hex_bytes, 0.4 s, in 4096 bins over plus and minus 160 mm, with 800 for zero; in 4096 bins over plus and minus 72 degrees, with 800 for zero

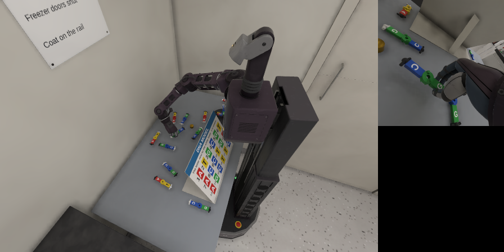R -144 943 740, 0 100 0, 68 0 -73, 14, tips 13 25 104, 20 51 105, 6 51 105, -8 33 50, -17 33 45. Base. Camera 1752, -3 76 65, 100 5 0

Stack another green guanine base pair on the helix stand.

68B79B39E8017EF914FF780080080080080080080080080080280A7D77F980E7EB800800800
